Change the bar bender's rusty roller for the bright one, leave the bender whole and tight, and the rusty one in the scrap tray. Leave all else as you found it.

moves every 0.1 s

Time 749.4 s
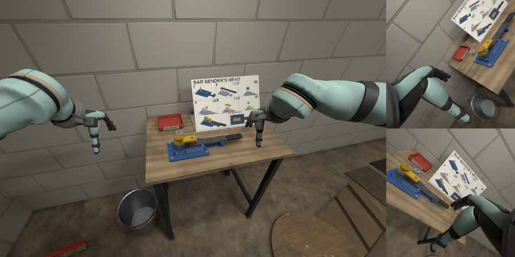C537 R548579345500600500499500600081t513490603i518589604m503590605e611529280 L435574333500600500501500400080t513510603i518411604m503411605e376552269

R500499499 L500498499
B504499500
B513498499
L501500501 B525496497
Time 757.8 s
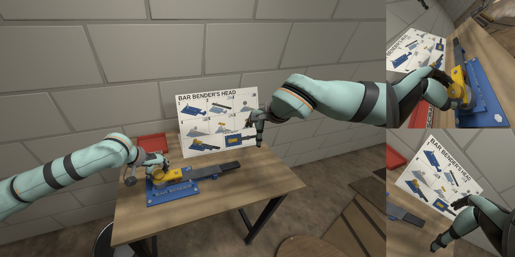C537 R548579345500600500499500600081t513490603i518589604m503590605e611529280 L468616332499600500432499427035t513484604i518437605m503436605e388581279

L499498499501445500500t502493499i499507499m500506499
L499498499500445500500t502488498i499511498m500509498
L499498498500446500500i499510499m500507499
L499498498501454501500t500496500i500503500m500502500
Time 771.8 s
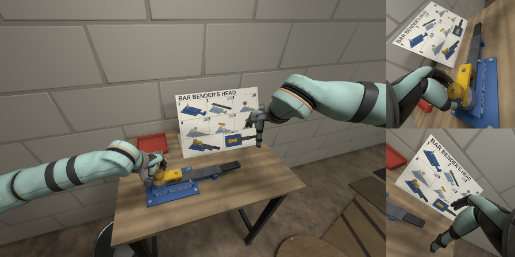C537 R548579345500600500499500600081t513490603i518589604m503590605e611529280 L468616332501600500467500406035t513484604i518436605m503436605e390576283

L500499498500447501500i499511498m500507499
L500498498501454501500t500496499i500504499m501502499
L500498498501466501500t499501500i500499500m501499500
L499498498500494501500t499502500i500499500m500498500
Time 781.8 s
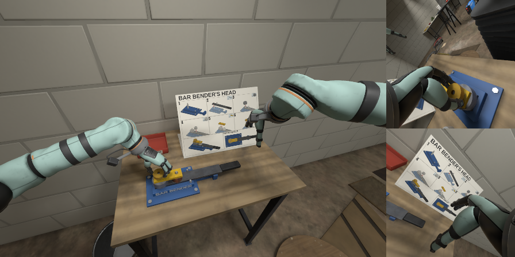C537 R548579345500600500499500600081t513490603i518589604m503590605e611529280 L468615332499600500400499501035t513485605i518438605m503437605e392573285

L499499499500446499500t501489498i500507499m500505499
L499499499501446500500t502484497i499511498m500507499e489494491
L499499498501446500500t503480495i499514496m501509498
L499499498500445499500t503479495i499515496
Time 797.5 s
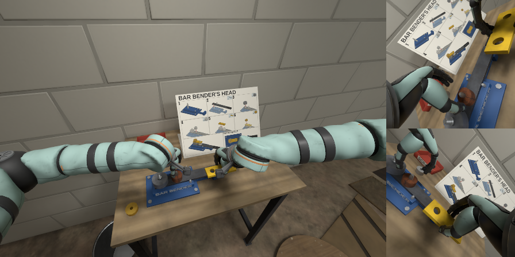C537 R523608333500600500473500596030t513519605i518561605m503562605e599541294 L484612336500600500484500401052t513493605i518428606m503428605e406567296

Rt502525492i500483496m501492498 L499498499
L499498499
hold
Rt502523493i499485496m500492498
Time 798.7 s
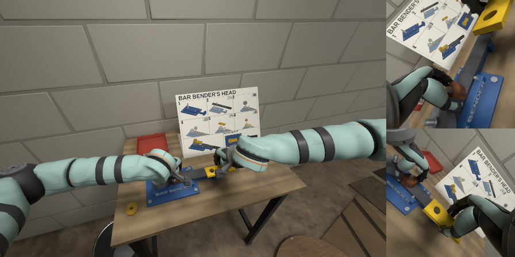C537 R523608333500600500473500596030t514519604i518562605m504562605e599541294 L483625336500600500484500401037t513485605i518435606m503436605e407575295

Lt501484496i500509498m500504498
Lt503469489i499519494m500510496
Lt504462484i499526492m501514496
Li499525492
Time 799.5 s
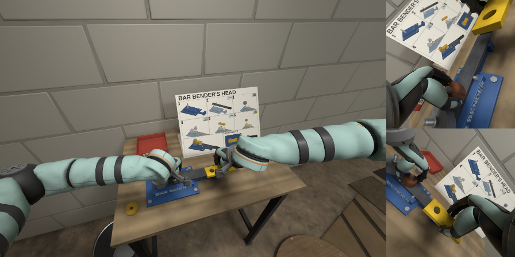C537 R523608333500600500473500596030t514519604i518562605m504562605e599541294 L483625336500600500484500401033t514483604i518436605m503437605e407575295

L499485499t500482495i500513497m501508498
L500477499t499487497i499510498m501507499
Rt502524493i499484496 L500472498t499490498i499507499m500505499
Rt501523493 L499471499t499488498i499508499m500506499
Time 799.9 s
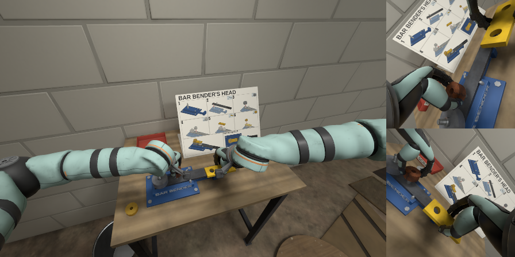C537 R523608333500600500473500596031t514519605i518562605m504562605e599541294 L483615336500600500484500401035t513484604i518436605m503436606e406570295

Rt501522493i499485496m500493498 L499470500t500482496i499511498m500508498
L494474507t502475493i499516496m500510497
Rt502523493 L486483519500499500500t503472492i499517496m501511497
Rt502525492i500484496m500492498 L478491530500498500500t503472491i499518495m501512496
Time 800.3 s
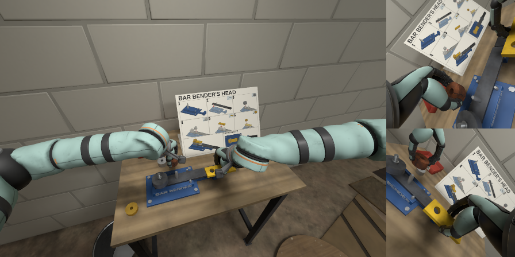C537 R523608333500600500473500596031t513519605i517562605m504562605e599541294 L479607343500600500485500401034t512484604i518437605m503437605e404564296

L472498538500497500500m501512497
L469501543501497500500t502473492i500517496
L468501544501497500500
L468500543501497500500t502475493i500515497m500511497
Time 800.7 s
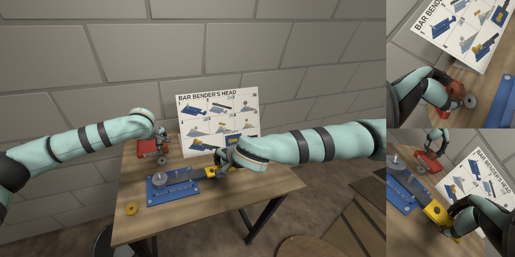C537 R523608333500600500473500596030t513519605i518562605m504562605e599541294 L465608362500600499489499401034t512484605i519438605m503437606e402565294

L469501543501497500500t502478494i499513497m500509497
L469501543501497500500t501481496i499511498m500508498
L468502543501496500500t501483496i499509498m501507498
L472509538t501485497
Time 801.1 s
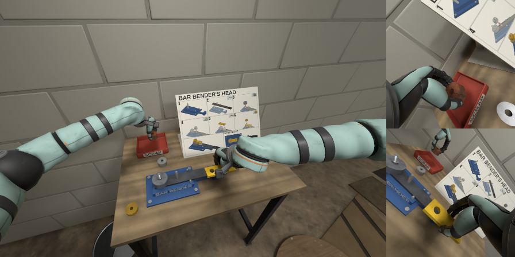C537 R523608332500600500473500596030t513519605i518562605m504562605e599541294 L452610381500600499494499400034t512484605i518437605m503437606e406566296

Rt502524493 L478521530502498500500t501485497i499508498
L486528519t501482496i499510498m500508498
L494528508t502478494i499512497m500509497e513512503
L499519501t502475493i499514497m500510497
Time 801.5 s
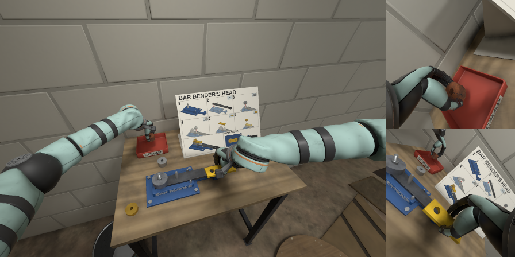C537 R523608332500600500473500596031t513519605i518562605m504562605e599541293 L446622389500600500495500400034t513484604i518437605m503437605e413571298

Li499515497m501511497
Rt502523493i499485496 Lt502474492i499516496
L500498497
Lt502475493i499515497
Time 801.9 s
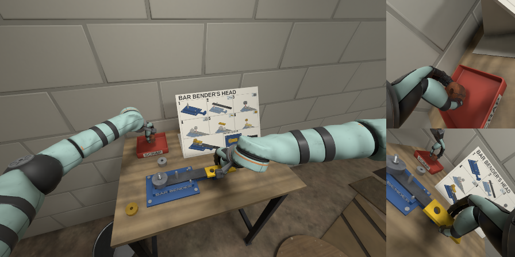C537 R523608332500600500473500596031t513519605i518562605m504562605e599541294 L446623389500600500495500400034t513484604i518437605m504437606e413572298

hold
L500503499t502478494i499513497m500510497
L500511499t502480495i499512497m500509497
L501516498t502482496i499511498
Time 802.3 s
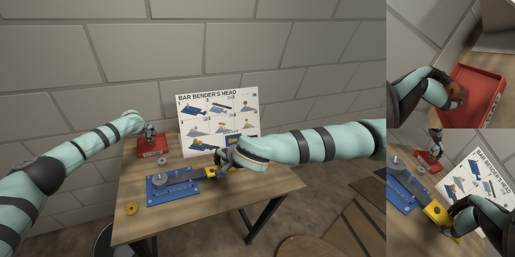C537 R523608332500600500473500596031t513519605i518562605m504562605e599541294 L446627389500600500495500400034t513484605i518437605m503437605e414573298

L501516498t501483496i500510498m500508498
L500513498
L500510498
L500506498t500491499i499505499m501504499
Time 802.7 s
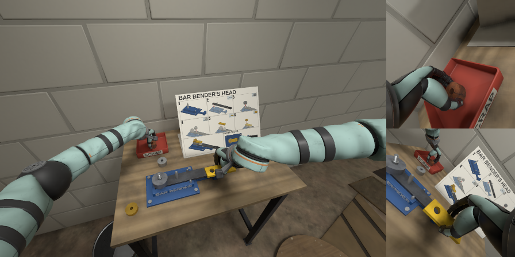C537 R523608332500600500473500596031t513519605i518562605m504562605e599541293 L446634389500600500495500400034t513484604i518437605m503437606e416577298

L500501498t500500501i499500500m500501500
L500500498t500501500i500499500m500499500
Lt500501500i500498500m500498500
Lt500502500i500498500m500498500
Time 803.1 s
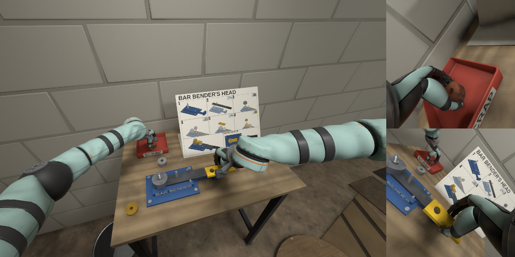C537 R523608332500600500473500596031t513519605i518562605m504562605e599541294 L446634389500600500495500400039t513487605i518435605m503435606e416577298

L500498498t500502500i500497500m500497500
Lt500508499i500493500m500492500
Lt500506500i500494500m500494500
hold
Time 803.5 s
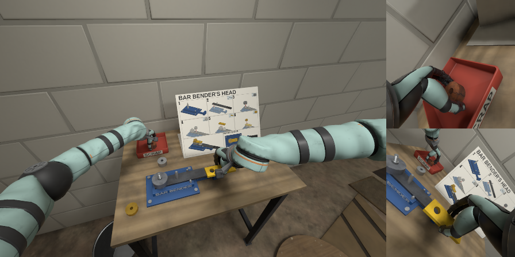C537 R523608332500600500473500596031t513519605i518562605m504562605e599541294 L446634389500600500495500400052t513493605i518429606m503429606e416577298

hold
L500497498
L500494498
L500485498
L500475497500499500500
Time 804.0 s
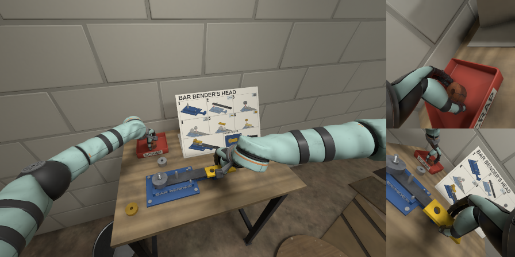C537 R523608332500600500473500596031t513519605i518562605m504562605e599541294 L446632389500600500495500400052t513494605i518428605m503429606e415576298

L504468491
L510468483500499500500
L518480470500499500500e484491495
Re500504501 L526495458499498500500e484497493
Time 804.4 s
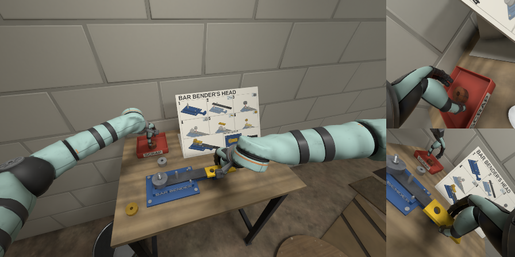C537 R523608333500600500473500596031t513519605i518562605m504562605e599541294 L451620382500600501497501400053t513494605i518428605m503429606e408571296

L529503453499497500500
R500498499 L528506455499497500500
L521507467
L512509480
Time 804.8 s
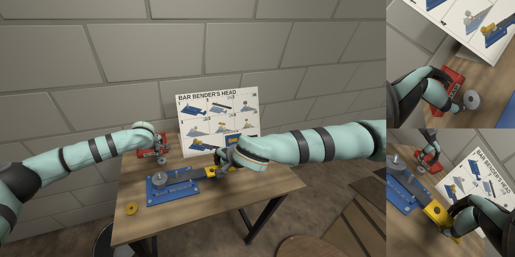C537 R523608333500600500473500596031t513519605i518562605m504562605e600542294 L462623365500600501501501400053t513494605i518428605m503429606e404573293

L506507489
L503502494
hold
hold
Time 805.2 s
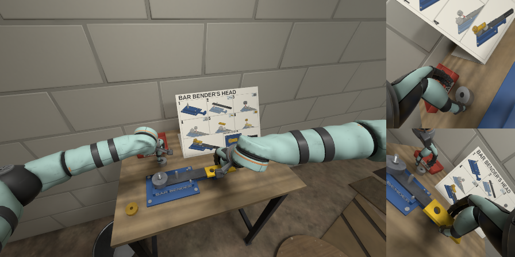C537 R523608333500600500473500596031t513519605i518562605m504562605e600542294 L464625362500600500501500400053t513494605i518428605m503429606e404574293

hold
L501509498
Rt501523493 L502519497i500502500m500503500
L501521497t499494500i500508500m500509500
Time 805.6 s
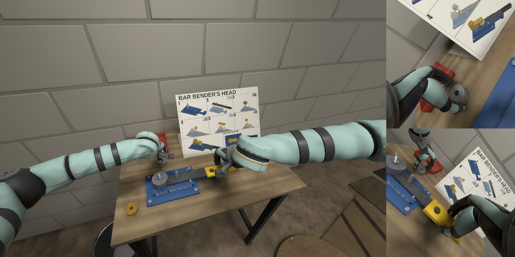C537 R523608333500600500473500596031t513519605i518562605m504562605e600542294 L464631361500600500501500400051t513494605i518429605m503430606e405577293

L500518498t499490500i500511500m500511500
L500511499i500507500m500506500
Lt500499500i500501500m500501500
Lt501491498i500506498m501503498
Lt503475494i499516496m501509497
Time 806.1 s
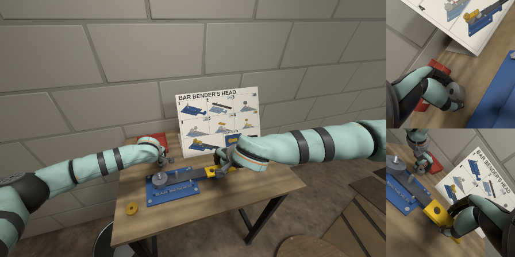C537 R523608333500600500473500596031t513519605i518562605m504562605e600542294 L464635361500600500501500400037t512487605i518437605m503437606e405580292

Lt504462485i499525491m501514495
Lt504462485
Lt504460483i499529490m500517495
Lt504462484i499528490
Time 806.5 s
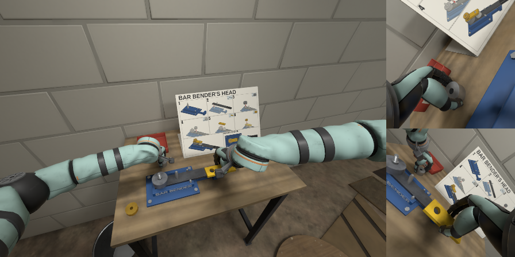C537 R523608333500600500473500596031t513519605i518562605m504562605e600542294 L464635361500600500501500400033t513484604i516438605m503439605e405580292

Lt503465486i501526492m501515495
Lt501470490i505522494m502512496
L500493498t498477494i505517497m502509498
L500484498t497483496i502512497m501506498
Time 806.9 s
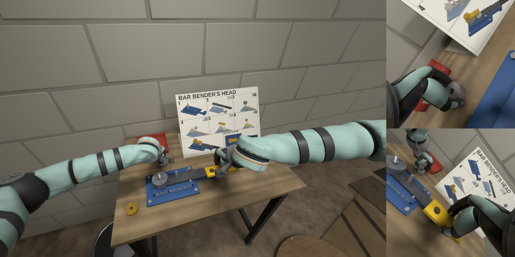C537 R523608332500600500473500596031t513519605i518562605m504562605e600542294 L464634361500600500501500400033t514485605i517439605m503440605e405579292

L500472499t498488498i501509499m501505499
L500460499t499491499i500507499m500505499e498478505
L500452499t500491499i500505499m500504499e497474505
L501450498t501486497i500507498m500505498e498474505
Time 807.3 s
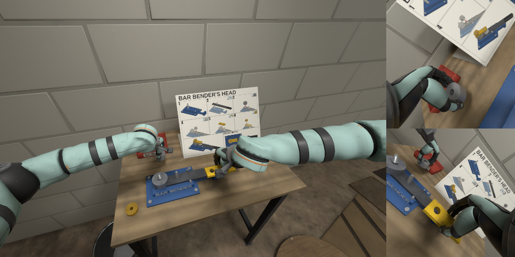C537 R523608333500600500473500596031t513519605i518562605m504562605e600542294 L464619361500600500501500400035t511488605i518439606m503440606e403571293

L506459491500501500500t502480496i499511498m500507498
L516472478500504500500t503475494i499514496m500509497
L524485468500506500500t503470491i499519494m501511496
L529495463499507500500
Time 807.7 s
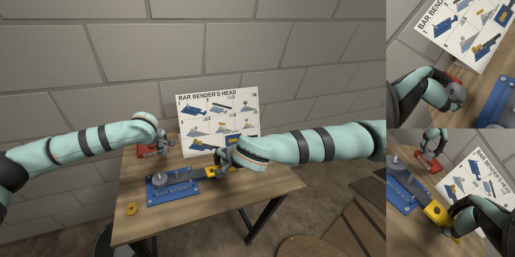C537 R523608332500600500473500596031t513519605i518562605m504562605e600542294 L470607353500600501496501400034t511486604i518439605m503440605e402564294

L530501461499508500500t504471492i499518495
L529503461500508500500t504473493i499517496m500510497
L523507469500506500500t503475494i499515496m500509497
L513513483499503500500t503478495i499513497m500508498
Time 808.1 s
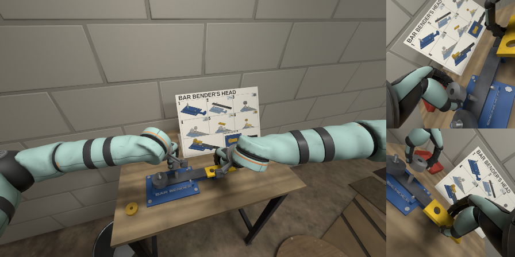C537 R523608333500600500473500596031t513519605i518562605m504562605e599542294 L482609338500600501485501401034t512486604i518439606m503440605e406566296

L505513493t502482496i499511497m500507498
L501505497t502484497i499510497m500506498
Lt502486498i499509498m500505499
Lt501485497
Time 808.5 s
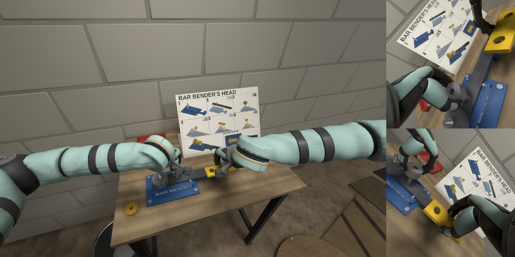C537 R523608333500600500473500596031t513519605i518562605m504562605e600542294 L484613336500600500484500401034t513487604i518439605m503440606e407568296

Lt502479496i499513497m501507498
L500499499t502476494i500515496m501508497
L499501500t502474494i500517496m501509497
L499503500
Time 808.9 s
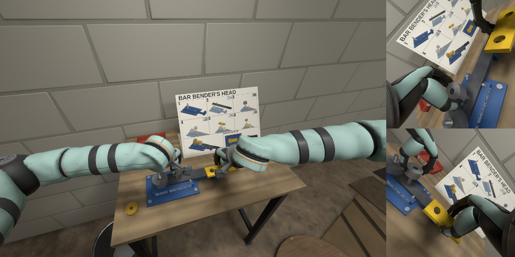C537 R523608333500600500473500596031t513519605i518562605m504562605e600542294 L483614337500600500484500401034t513486604i519439605m503440606e406569296

L499503500i499516496
L500503499t502476494i498515496
L500503498t502479495i498513496m500508497
L500503499t501481496i499512497m500507498
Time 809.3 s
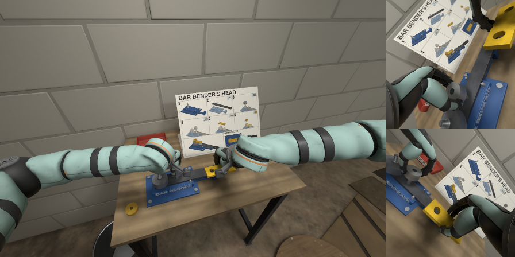C537 R523608333500600500473500596031t513519605i518562605m504562605e600542294 L483616337500600500484500401034t513486605i518439605m503440606e407570295

L500503499t501482496
L500503498
L500504498
L500504499t501479496i499513497
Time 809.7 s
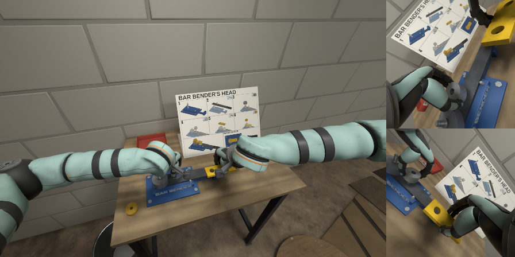C537 R523608333500600500473500596031t513519605i518562605m504562605e600542294 L483619337500600500484500401034t513486604i518439605m503440606e407572295

L500503499t502477494i499514496m500508497
L500503498t502476494i499515496
L500503498
L500503499
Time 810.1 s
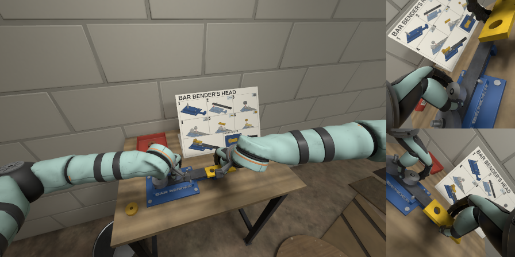C537 R523608333500600500473500596031t513519605i518562605m504562605e600542294 L483621337500600500484500401034t513486604i518439605m503440605e407574295

L500503499
L499503499
L499503499t501477495
L500503499
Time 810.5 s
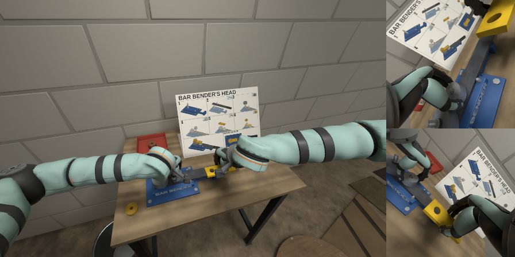C537 R523608333500600500473500596031t513519605i518562605m504562605e600542294 L483623337500600500484500401034t513486605i518439605m503440605e407575294

L500503499t501478495i500514497m501507498
L500502498t501479496i500513497
Lt501480496
Lt501481496i499512497
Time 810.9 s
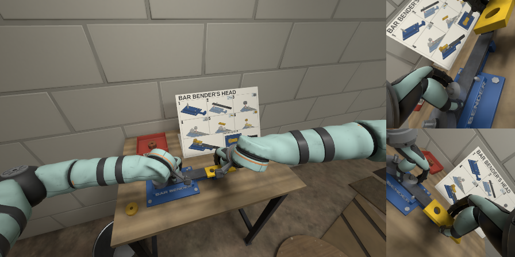C537 R523608333500600500473500596031t513519605i518562605m504562605e600542294 L484625337500600500484500401034t513487605i519439605m503440605e407576294

Lm500506498
hold
Lt500490499i500506499m500503499
L499498499t500501500i501500500m501500500
Li500499500m500499500
L500497499t500501500i500498500m500499500
L500496499t500501500i500498500m500498500
L500496499t500502500i500497500m500497500
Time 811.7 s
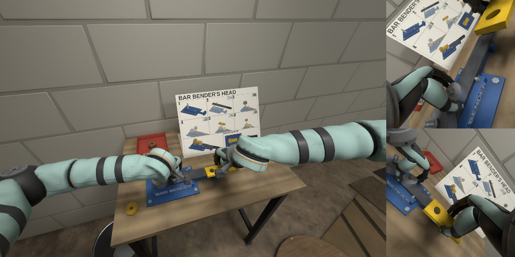C537 R523608333500600500473500596031t513519605i518562605m504562605e600542294 L483624337500600500484500401039t512489605i519436606m503438605e407576294

L500491499t500507500i500492500m500490500
L500482499t500506500i499492500
L499473499t500503500
L499464498t500499500
